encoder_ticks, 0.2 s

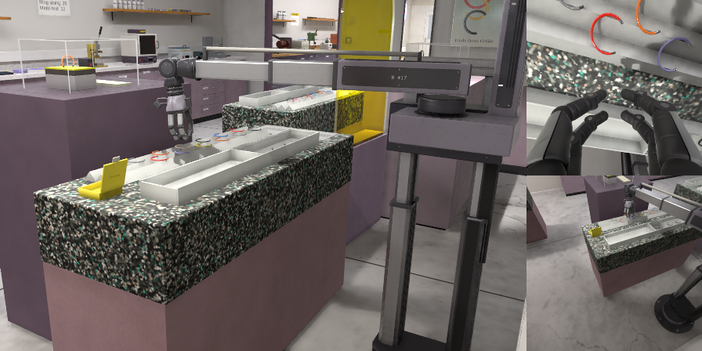R joints 75 193 244 0 -99 89, 276 -851 976, -4 15 -99, -96 -28 0, 19, tips 18 -18 147, 18 17 147, -18 17 147, -18 -17 147. Torso joints 889. Camera 1700 317 1362, -83 -48 -28, -51 86 1
2903,193,244,2049,926,3059,19,18,-18,147,18,17,147,-18,17,147,-18,-17,147,889

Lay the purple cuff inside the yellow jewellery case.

2931,206,256,2062,927,3145,19,18,-18,147,18,17,147,-18,17,147,-18,-17,147,889
